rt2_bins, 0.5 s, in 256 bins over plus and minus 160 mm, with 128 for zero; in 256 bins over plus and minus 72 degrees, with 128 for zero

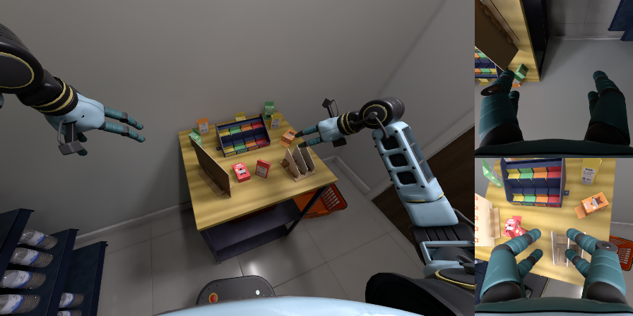R 528 -288 173, 48 39 -79, 40 -89 -19, 37, tips 19 -27 130, 19 26 131, -19 26 131, -19 -26 131. L 461 270 292, 34 3 -94, -20 98 -4, 112, tips 19 66 131, 19 -66 131, -19 -66 131, -19 66 131. Base. Camera 130 -8 575, 64 -7 -77, -10 -99 0

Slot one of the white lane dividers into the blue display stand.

0 132 124 122 123 129 126 171 128 128 128 128 128 128 128 128 128 128 128 128 128 128 128 128 128 128 0 128 128 128 128 128 128 128 128 128 128 128 128 128 128 128
